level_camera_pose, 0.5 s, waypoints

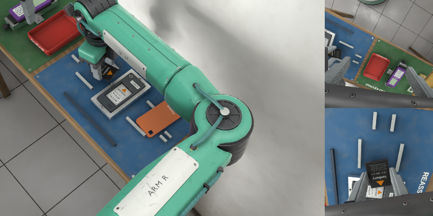R -97 871 605, 0 100 0, 50 0 87, 42. L -288 686 627, 0 100 0, -88 0 48, 110. Camera 919, 5 87 49, 100 -6 0
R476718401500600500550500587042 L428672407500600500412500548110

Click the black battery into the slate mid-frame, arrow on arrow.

R484718391500600500455500589037
